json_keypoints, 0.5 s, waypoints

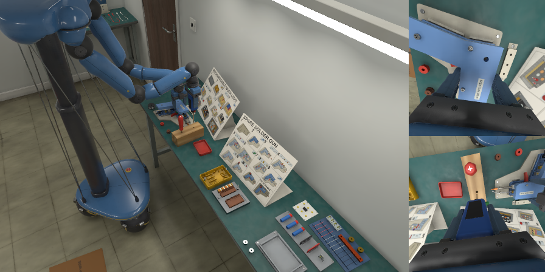R 580 -105 258, 0 0 -100, -40 91 0, 46. L 518 118 84, 0 0 -100, 94 33 0, 66. Base. Camera 403 -1487 1289, 13 72 -68, 99 -17 1
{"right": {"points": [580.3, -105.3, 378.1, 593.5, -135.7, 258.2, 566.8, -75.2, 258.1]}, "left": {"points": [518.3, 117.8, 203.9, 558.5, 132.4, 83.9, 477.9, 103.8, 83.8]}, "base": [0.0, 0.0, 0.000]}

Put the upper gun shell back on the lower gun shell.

{"right": {"points": [579.4, -106.1, 379.3, 591.2, -131.1, 259.2, 568.5, -79.7, 259.4]}, "left": {"points": [517.3, 117.2, 198.2, 552.5, 130.6, 78.2, 481.5, 104.7, 78.2]}, "base": [-0.1, -0.3, 0.000]}
